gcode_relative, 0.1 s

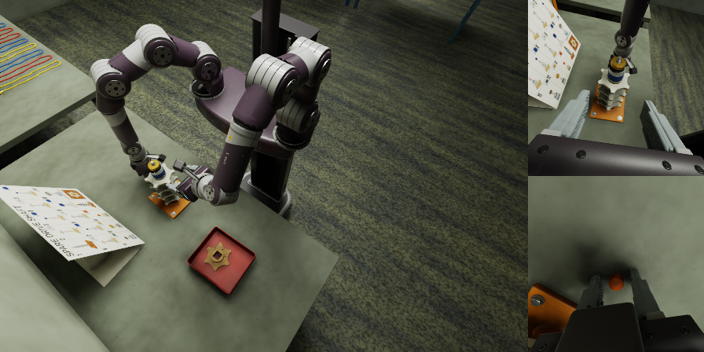R 371 -316 14, 0 0 -100, -67 -75 0, 40. L 395 0 334, -2 -82 -57, -100 2 0, 72. Base. Camera 585 408 1001, -45 -27 -85, -57 82 4

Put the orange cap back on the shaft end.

T1 G91 G1 X0.0 Y0.0 Z0.0 A0.0 B0.0 C0.0 S1.1
